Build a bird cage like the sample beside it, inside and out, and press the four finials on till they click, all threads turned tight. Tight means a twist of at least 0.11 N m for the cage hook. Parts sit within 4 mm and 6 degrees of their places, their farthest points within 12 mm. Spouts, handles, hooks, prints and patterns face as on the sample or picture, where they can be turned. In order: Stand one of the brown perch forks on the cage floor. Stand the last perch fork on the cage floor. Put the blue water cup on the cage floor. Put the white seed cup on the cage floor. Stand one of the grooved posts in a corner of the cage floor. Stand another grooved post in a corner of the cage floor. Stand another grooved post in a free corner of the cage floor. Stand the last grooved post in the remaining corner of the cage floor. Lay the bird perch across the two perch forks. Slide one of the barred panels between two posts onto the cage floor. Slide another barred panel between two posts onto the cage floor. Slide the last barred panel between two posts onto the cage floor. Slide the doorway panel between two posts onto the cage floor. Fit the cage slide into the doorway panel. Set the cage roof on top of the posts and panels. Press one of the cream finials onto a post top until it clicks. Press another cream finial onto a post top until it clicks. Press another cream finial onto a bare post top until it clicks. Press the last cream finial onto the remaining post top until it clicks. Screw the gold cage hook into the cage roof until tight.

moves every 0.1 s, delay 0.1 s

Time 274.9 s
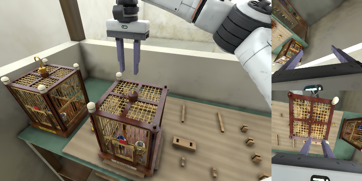C537 R497557362500600500406500533044e558512327 L388539253464587535430500429128e379524177 E475537

R502501500500501500500 B500500453
B500500445
L500500501 B500500438
R501499500 B500500431
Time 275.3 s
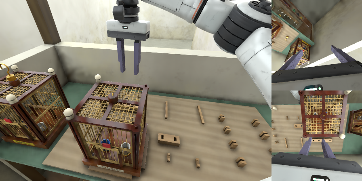C537 R498557362500600500406500534044e557512327 L388539253464587535430500429128e379524175 E475537

B500500427
B500500425
R500500500 B500500426
B500500428
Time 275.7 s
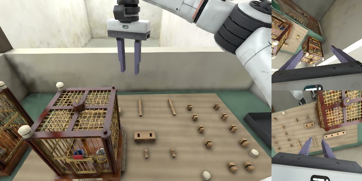C537 R498557362500600500406500534044e557512327 L388539254464587535430500429128e380524174 E475537

B500500432
B500500439
B500500447
R499500499 B500500456
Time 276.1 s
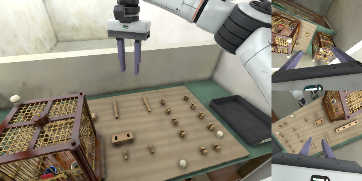C537 R498557362500600500406500534044e558512327 L388539253464587535430500429128e379524176 E475537

B500500466
R499500500 L500500499 B500500478
R499500500 B500500491
R498500500 L499500498
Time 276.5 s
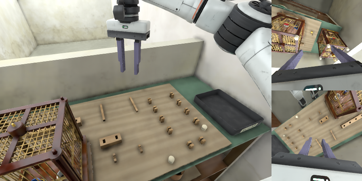C537 R497557362500600500406500534044e559512326 L388539253464587535430500429128e378524178 E475537

L499500499
hold
hold
R504506496500498500500
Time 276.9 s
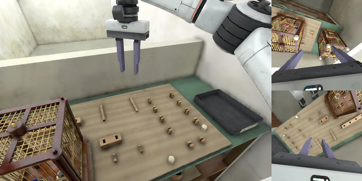C537 R497557362500600500406500534044e559512326 L388539253464587535430500429128e378524178 E475537

R508512492500496500500
R513520487500494500500
R517526483500493500500
R521532479500491500500
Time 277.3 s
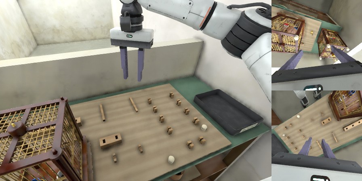C537 R501564357500600501404500527044e566515327 L388539253464587535430500429128e378524178 E475537

R524536476499489500500
R525538475499488500500
R524538475499488500500e534515493
R524538475499489500500
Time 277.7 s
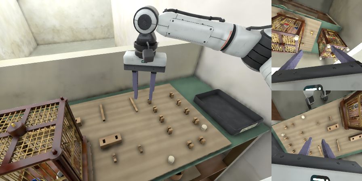C537 R512580347500600501401500511044e581523326 L388539253464587535430500429128e378524178 E475537

R525537474499489500500
R525537474499489500500
R525538474500489500500
R525538475500488500500
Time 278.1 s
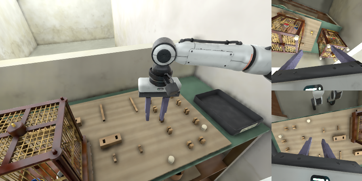C537 R523597336500600500400500494044e596530322 L388539253464587535430500429128e378524178 E475537

R525537475499488499500
R524537475499489499500
R523536476500490500500
R521531479500491500500
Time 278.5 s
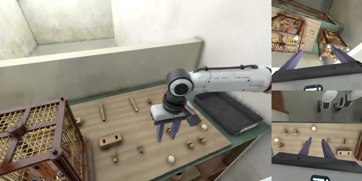C537 R534614324500600500403500476044e607537315 L388539253464587535430500429128e378524178 E475537

R517525483500492500500
R512518488500494500500
R508511492500497500500
R503505496
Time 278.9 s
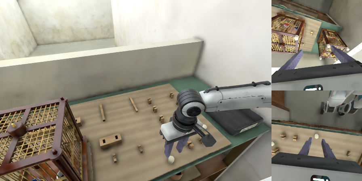C537 R541624317500600500406500465044e614541309 L388539253464587535430500429128e378524178 E475537

hold
hold
hold
hold
R500506500e498498502
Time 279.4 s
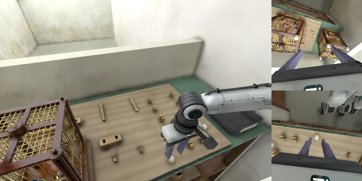C537 R541625317500600500406500465044e614541308 L388539253464587535430500429128e378524178 E475537

R500514500499499500500
R500520501
R500524501
R500522500
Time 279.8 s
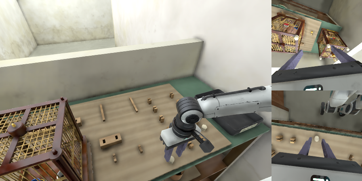C537 R541632317500600499407500464044e613542309 L388540253464587535430500429128e378524178 E475537

R500517500
R500513500
R500509500
R500504500
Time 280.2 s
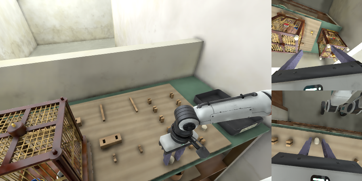C537 R541639317500600499407500464044e612545311 L388540253464587535430500429128e378524178 E475537

R500501500
hold
R500500500500500500460
R500500500500500500460
R500500500500500500460
hold
R500500500500500500464
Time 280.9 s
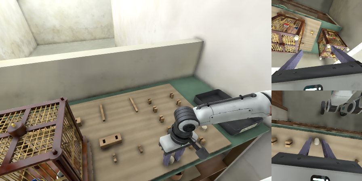C537 R541640317500600499407500464036e611546311 L388540253464587535430500429128e378524178 E475537

hold
hold
hold
R498491499
R494482498
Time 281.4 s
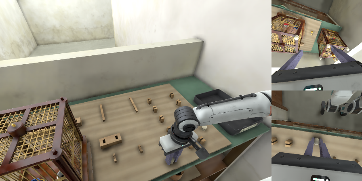C537 R541640317500600499407500464022e611546311 L388540253464587535430500429128e378524178 E475537

R484474494
R473468490
R468463488e472489521
R466461488
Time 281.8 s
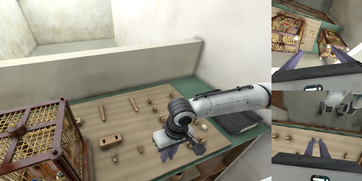C537 R533627314500600500406500465022e608543314 L388540253464587535430500429128e378524178 E475537

R466460488
R467460488
R467460489
R467459490
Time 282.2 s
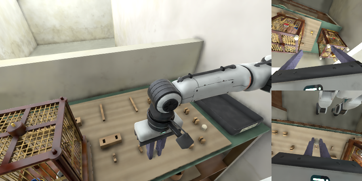C537 R518608308500600500407500464022e593537323 L388539253464587535430500429128e378524178 E475537

R467459490e462475510
R467459490500500500500e461473507
R468458491
R468458491
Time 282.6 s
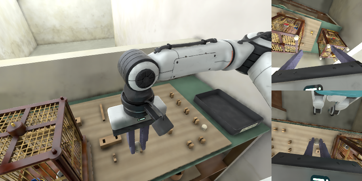C537 R505592304500600500407500464022e576526328 L388539253464587535430500429128e378524178 E475537

R466460491
R465461491
R463463490
R460467488
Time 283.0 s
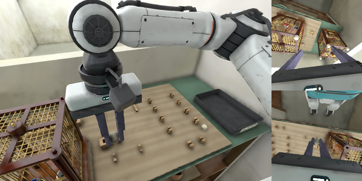C537 R488571300501600500407500464022e559516327 L388539253464587535430500429128e378524178 E475537

R456474487
R453482486
R455491486e459489483
R460499488
